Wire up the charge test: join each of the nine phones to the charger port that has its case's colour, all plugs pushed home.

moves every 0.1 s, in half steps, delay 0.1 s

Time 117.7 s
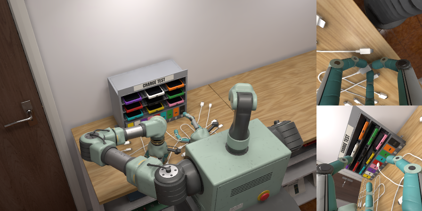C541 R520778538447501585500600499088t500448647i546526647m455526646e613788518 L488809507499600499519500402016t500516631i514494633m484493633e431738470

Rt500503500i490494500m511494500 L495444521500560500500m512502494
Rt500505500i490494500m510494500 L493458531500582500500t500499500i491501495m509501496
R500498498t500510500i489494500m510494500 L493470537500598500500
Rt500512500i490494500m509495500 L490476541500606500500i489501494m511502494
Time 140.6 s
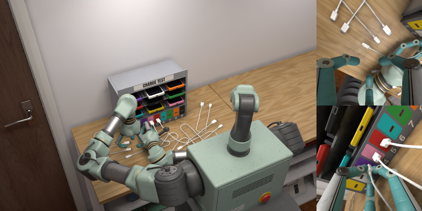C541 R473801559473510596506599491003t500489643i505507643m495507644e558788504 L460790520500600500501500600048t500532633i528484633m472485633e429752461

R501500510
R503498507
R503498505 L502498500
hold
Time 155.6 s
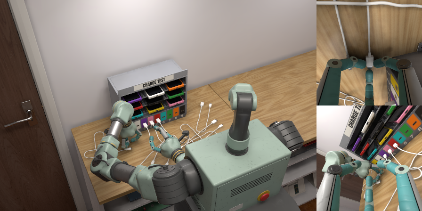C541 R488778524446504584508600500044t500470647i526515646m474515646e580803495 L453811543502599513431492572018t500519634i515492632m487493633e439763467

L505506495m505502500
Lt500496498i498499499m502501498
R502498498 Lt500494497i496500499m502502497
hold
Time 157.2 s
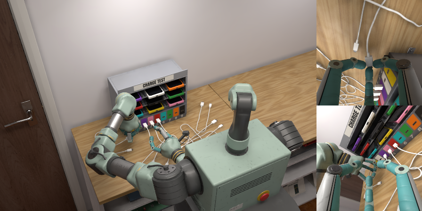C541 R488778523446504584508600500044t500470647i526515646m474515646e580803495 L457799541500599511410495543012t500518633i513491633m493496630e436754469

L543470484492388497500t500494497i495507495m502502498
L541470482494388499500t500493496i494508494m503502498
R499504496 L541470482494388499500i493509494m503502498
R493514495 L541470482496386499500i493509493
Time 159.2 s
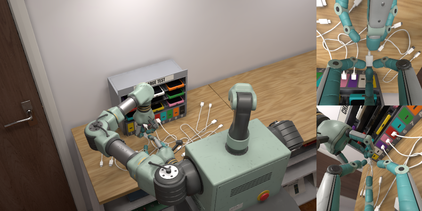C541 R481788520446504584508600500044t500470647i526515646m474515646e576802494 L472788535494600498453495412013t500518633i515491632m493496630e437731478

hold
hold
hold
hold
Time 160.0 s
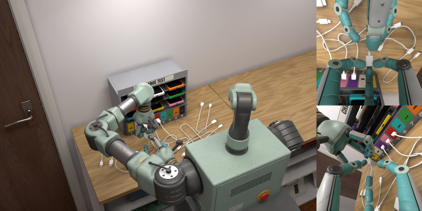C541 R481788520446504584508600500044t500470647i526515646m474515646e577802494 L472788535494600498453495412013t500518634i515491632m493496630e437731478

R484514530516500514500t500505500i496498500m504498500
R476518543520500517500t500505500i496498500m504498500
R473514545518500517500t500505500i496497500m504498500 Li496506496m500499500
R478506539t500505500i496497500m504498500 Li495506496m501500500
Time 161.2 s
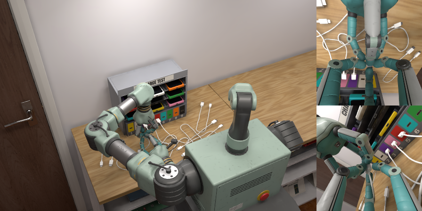C541 R475791531447488584497599512016t500484646i513508647m486508647e574798500 L472788535494600498453495412012t500518634i514491632m493496630e437731478

Ri495497500m504498500 Lm499500500
Ri499500500m505498500
Rt500502500i498499499m501499500
Rt500516492i480488487m518489488
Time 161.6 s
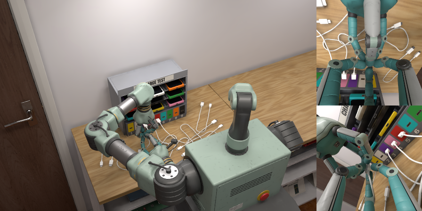C541 R475791531447488584497599512013t500483647i511507647m489506647e574798500 L472788535494600498453495412013t500518634i514491632m493496630e437731478

Rt500529481i465480469m533481470
Rt500537471i460476454m540476454
Rt500536473i464477457m537477458
Rt500535474i464477458
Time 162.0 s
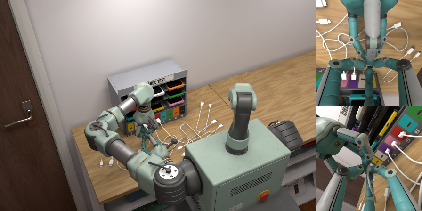C541 R475790531447488584497599512003t500487645i504505644m494505644e574798500 L472788535494600497453495412013t500518634i514492632m492496630e437731478

Rm536477459
Lt500497498i498504498
Rt500534474 L500488500t500499499i499501499
L494478501t500501500i501500500
L478464499t500502500i502499500m498499500
L459458490502496500500t500506500i506496501m492495501
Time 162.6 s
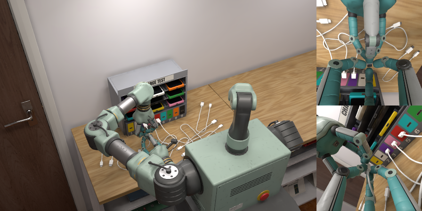C541 R475791531447488584497599512003t500487645i504505644m494505644e573798500 L472787535494600498453495412013t500518634i514492632m492496630e437731478

L438466479502486500500t500513500i513492500m483490502
R502498500498502500500 L424478469502470498500t500512499i512493501m483490503e456494451
R499504508492504497500 L426498465502446498500m487493502
R495510518486508496500 L436512467505424497500t500503499i504498500m493496501
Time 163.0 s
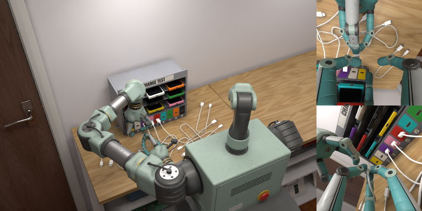C541 R475791531448489585498599511003t500487645i504505644m494505644e573798499 L460782531495600498466496406044t500531633i526485633m476486632e430727471

R489524537475514492500 L447524472505408497500
R484534556467520489500 L453530475507400497500
R478538570467520489500 L459530478505398497500
R476536571475516492500 L463530478505404497500
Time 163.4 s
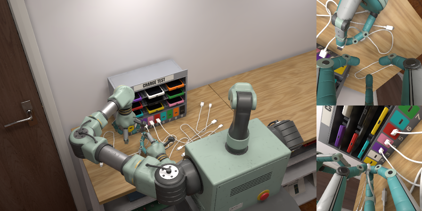C541 R473795537454502589502600499003t500487645i504505644m494505644e570798498 L453786528497600499509499400048t500532633i528484632m473484633e426727465

R477526559e463478519 L470522482503420496500
R483516546492504499500 L480516487503442496500
R492508529 L489508492502466498500
R498502514
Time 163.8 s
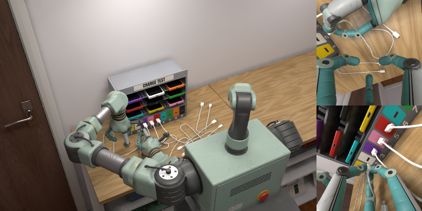C541 R469800546459511591504599490003t500487645i504505644m494505644e564795499 L448790525500600500549500413048t500532633i528484632m473484633e422727460

hold
L502496498500498500500
hold
hold
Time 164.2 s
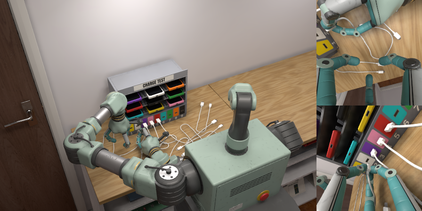C541 R469800548459511591504599489003t500487645i504505644m494505644e563794500 L448790525500600500553500415048t500532633i528484632m473484633e422728460

hold
hold
hold
hold
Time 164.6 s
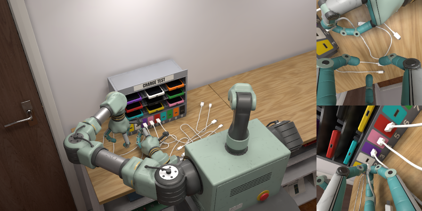C541 R469800548459511591504599489003t500487645i504505644m494505644e563794500 L447790525500600500554500416048t500532633i528484632m473484633e422727460

hold
R497496510500506498500
R491496519498512498500
R488494525498512498500
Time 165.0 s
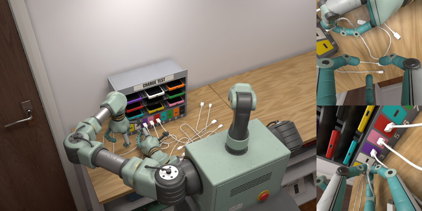C541 R469800548460512591505599489003t500487645i504505644m494505644e563794500 L448790525500600500554500416048t500532633i528484632m473484633e422727460

R489496523 L502498498
R493496519
R495496518
R495496520
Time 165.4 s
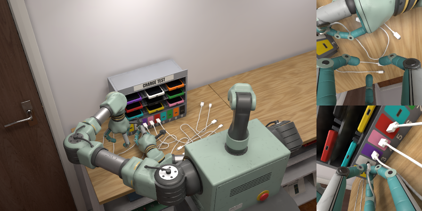C541 R467800552465513593505599488003t500487645i504505644m494505644e558792499 L447790525500600500554500416048t500532633i528484632m473484633e422728460

R495498521
R494496525
R493496531i465476459
R491496537
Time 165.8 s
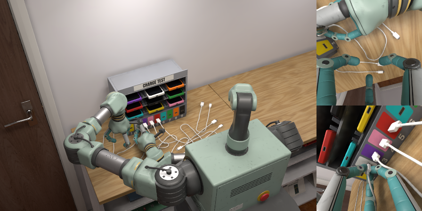C541 R466800554464513593505599488003t500488645i504506644m494506644e557791500 L448790525500600500554500416048t500532633i528484632m473484633e422728460

R488496541t500533475
R490496539
hold
R497496522
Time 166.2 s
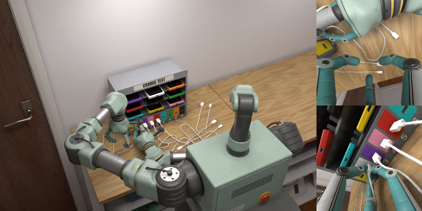C541 R465800556464513593505599488003t500489644i504507644m495507644e556789501 L448790524500600500554500416048t500532633i528484632m473484633e422728460

R500496514502500502500t500532477
R503496508
R505496505
R506496503
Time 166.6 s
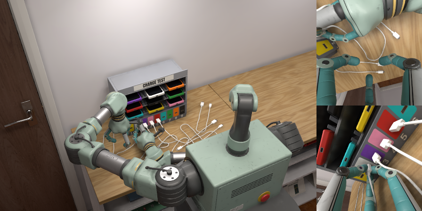C541 R465801555464512593504599489003t500489644i504507644m494506644e556790501 L448790525500600500553500416048t500532633i528484632m473484633e422728460

Rt500532476
R503494505
hold
hold
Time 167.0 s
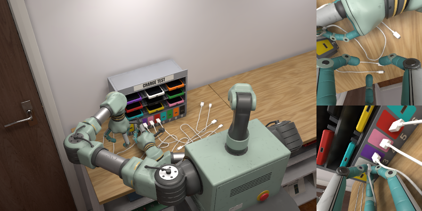C541 R465801555464512593504599489003t500488644i504506644m494506644e557790501 L447790525500600500554500416048t500532633i528484632m473484633e422728460

hold
Rt500532477i466476460m535477461 L495502491500510500500
R504494501t500516490i480484480m521485480 L486506482500522500500
R510490489t500479503i514504501m487505501 L471518463500544500500
R514486474t500457504i547523503m455523503 L457526447500564500500
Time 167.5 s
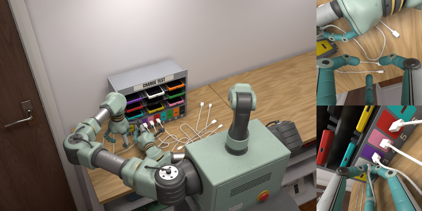C541 R465801555464512593504599489003t500488644i504506644m494506644e557790501 L447791524500600500550500413048t500532633i528484632m473484633e421728459

R523476451494500497500t500448502i553526503m452525503 L445534435500578500500
R530472430485500494500t500463499i553528497m458523500 L443532431500584502500
R537464414471500488500t500485498i537520491m481511498 L452528441500572502500e481540439
R541458409462500486500i524513490m494504498e499526447 L466520457500554502500
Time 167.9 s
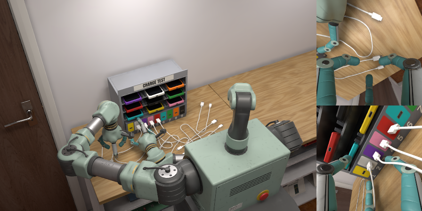C541 R468798550464515592506599486101t500439647i551529648m452528648e559793498 L439796516500600500515500401048t500532633i528484632m473484633e417733449

R547452410465496489500i513507494m499500500e504520460 L481512475500532500500
R552448417479492493500i504502498e516518476
R559442428506486503500i498498501e545522496
R563440438527480512500i493496503e571524514
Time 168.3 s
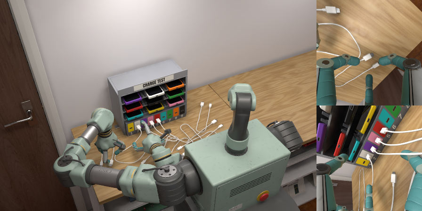C541 R474792535464533587512594469124t500437647i572541640m445532647e561797491 L434799510500600500491500400048t500532633i528484632m473484633e415737443

R566440449540478520500i490494504
R563442454543478522500i489494504
R551452465538480520500i490494504
R536464475530486516500i492495503
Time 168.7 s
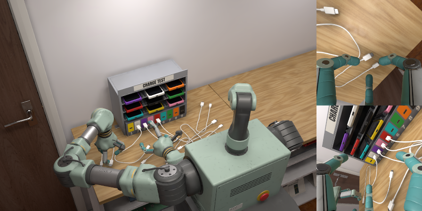C541 R484783527453516587507599486117t500437647i563536643m445531647e573801494 L434799510500600500490500400048t500532633i528484632m473484633e415737442

R522478487i494497502
R511488493509496505500
hold
hold
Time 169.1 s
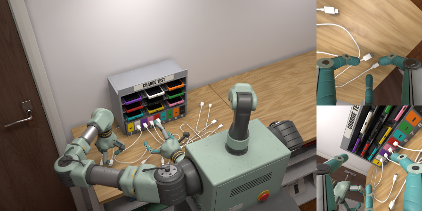C541 R488778524447502585501600499111t500437647i555532646m445531647e580800499 L434799510500600500491500400048t500532633i528484632m473484633e415737442

R502498498
hold
L502500498t500496500i496502500m504502500
L503520496500498500500t500495500
L501542494i496502500m504503500
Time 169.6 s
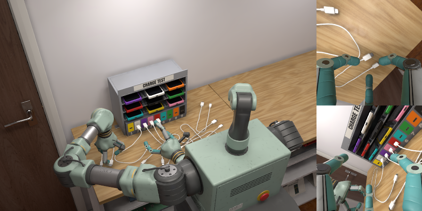C541 R488778523446501584500600499111t500437647i555532646m445531647e580800499 L434799510500600500491500400047t500532633i527484632m473484633e415737442

L501558492500496500500t500496500i496502500m504503500
L501558494t500494500i496502500m504503500
L503548496i496502500m504502500
L503536496i496502500m504502500
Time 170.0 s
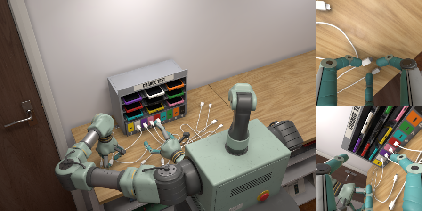C541 R488778523446501584501600499111t500437647i555532646m445531647e580800499 L434807509500600500492500400035t500525633i522487632m478488633e416741442

L502522498t500497500i496503500m504502500
L502514498t500497500i496503500m504502500
Lt500497500i496503500m504502500
Lt500496500i496502500m504502500
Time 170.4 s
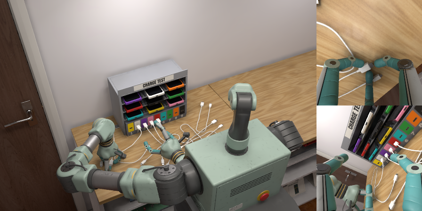C541 R488778523446501584501600499111t500437647i555532646m445531647e580800499 L434812509500600500493500400025t500521633i518490632m483490633e417744441

Lt500496500i496502500m504503500
Lt500496500i500499500m500501500
Lt500500499i499500499m501501499
Lt500499498i496502497m505502497
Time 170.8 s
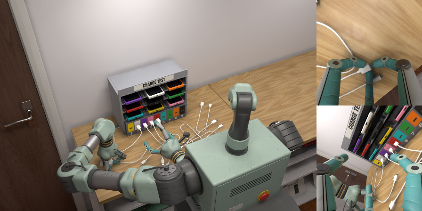C541 R488778523446501584501600499111t500437647i555532646m445531647e580800499 L434812509500600500492500400019t500517633i516491633m485492633e417744441

Lt500497497i492505495m508504495
Lt500495497i490506495m510505494
Li490505494
Li490503495
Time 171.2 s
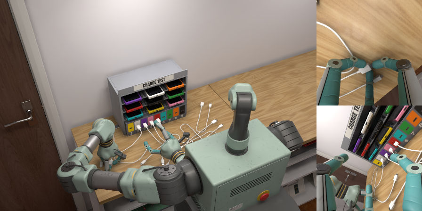C541 R488778523446501584501600499111t500437647i555532646m445531647e580800499 L434813509500600500493500400018t500516631i516493632m485493633e417744441

Lm510503494
Lm510502494
Rt500501500i497498500m502499500 Li490502494
Rt500509500i490494500m509495500 L502488498
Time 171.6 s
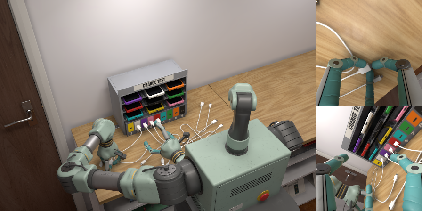C541 R488778523446501584501600499111t500437647i555532646m445531647e580800499 L434812509500600500493500400017t500515631i515493632m485493632e417744441

Rt500510500i489494500m510494500 L502476498
Rt500510500i489494500m510494500 L506454501500504500500
Rt500506500i489494500m510494500 L510436503500512500500
Rt500504500i489494500m510494500 L521432511500534500500
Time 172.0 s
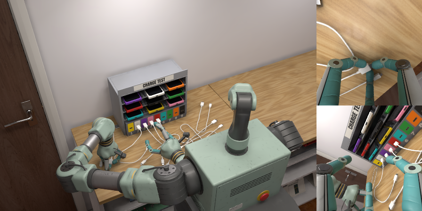C541 R488778524446501584501600499090t500446647i545526646m454526647e580800499 L434810509500600500492500400016t500515631i515493632m485493632e416743441

Rt500505500i490494500m511494500 L534440519500558500500t500498499i489502494m511502494
Rt500507500i490494500m511494500 L546454529500580500500
Rt500511500i490494500m511494500 L556466534500596500500
Rt500512500i496498500m505498500 L559472537500606500500
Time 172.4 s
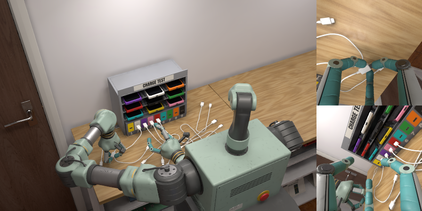C541 R488778523446501584500600499068t500453647i533519646m466519647e580800499 L438801512500600500468500405016t500515631i515493632m485493632e416739445

Rt500512500i496498500m505497500 L561476537500610500500
Rt500502499i497498499m504498499 L561476539500612500500
Rt500513496i481489493m520488492 L563476539500612500500e534518557
Rt500505500i499499500m501499500 L563476537500612500500t500499500i489502493m512501493
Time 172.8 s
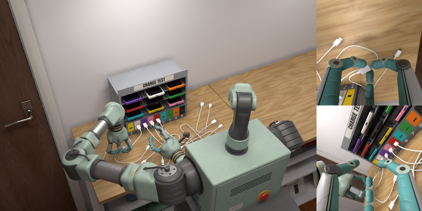C541 R488778524446501584501600499049t500465647i527516646m473516647e580800499 L447797518500600500421500439016t500515631i515493632m485493633e420739453

Rt500513497i488493495m513492495 L563476537500612500500
Rt500498502i509505503m491505503 L561478537500612500500
Rm493504502 L561478537500612500500
R499506496t500495502 L561478539502612500500
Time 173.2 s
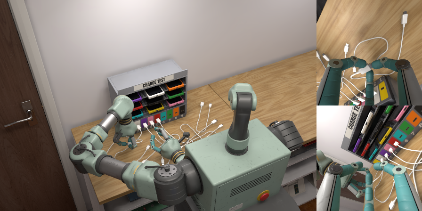C541 R488778523446501584501600499031t500473645i519511644m481511644e580800499 L457794525500600499400500503017t500515632i515493632m485493632e427742463

R491516493 L563476537502610500500e547516555
R480534487i501501501 L561478537500608500500e551522554
R470548484 L558478535500604500500i488501493e549520550
R468550483 L548482529500588500500m512500493
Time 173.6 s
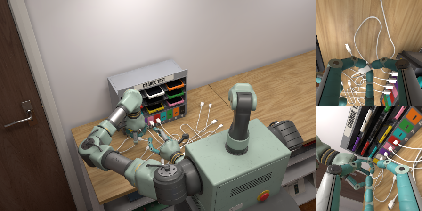C541 R486780523446501584501600499044t500470646i526515646m474515646e580801498 L465791530500600500415500553017t500515632i515493632m485493632e432744469

R472544486 L537486522500566498500
R483528490 L524490514500540500500
L513494506500520500500
R499504496 L506494501t500500501
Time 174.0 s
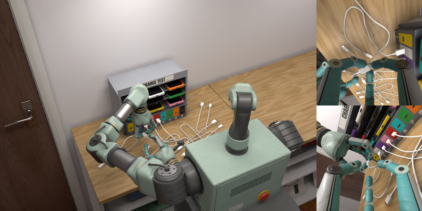C541 R481788521446501584500600499044t500470646i526515647m474515646e577802495 L472789534501600499445501583017t500515632i516493632m485493633e438745475

hold
hold
hold
R494494513493500495500t500502500i498498500m502499500
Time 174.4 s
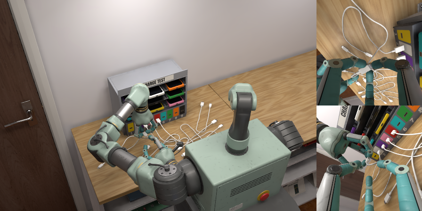C541 R481789520446501584501600499044t500470646i526515647m474515646e577802495 L472788535501600499446501584017t500515632i516493632m485493633e438745476

R486490528485500490500t500505500i495497500m504498500
R478488541484500488500
R475490545486500488500t500505500i495497500m504498500 L502498498
R478494539t500505500i495497500m504498500
